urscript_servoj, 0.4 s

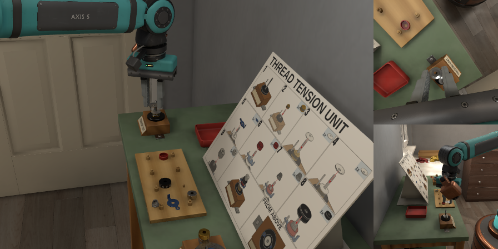R joints -45 4 96 0 80 -37, 510 451 103, 1 -1 -100, -99 13 -1, 24. Camera 664 -532 616, -6 86 -50, 100 8 2
servoj([-0.7905, 0.0687, 1.6768, -0.0087, 1.3938, -0.6461])
rq_move(200)

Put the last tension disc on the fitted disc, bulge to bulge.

servoj([-0.8432, 0.1284, 1.6118, 0.0005, 1.3939, -0.7684])
rq_move(208)
